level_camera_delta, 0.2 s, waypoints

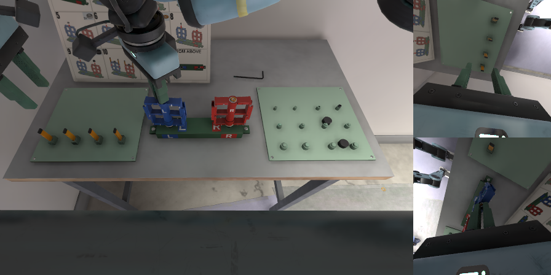R -94 308 279, 0 100 -1, -63 1 77, 7. L -323 278 259, -1 100 0, 0 0 -100, 45. Base. Head 0 60. Camera 444, 0 87 50, 100 0 0

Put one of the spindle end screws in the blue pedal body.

R502501501500500499493 L500500500 B499500500 E500500
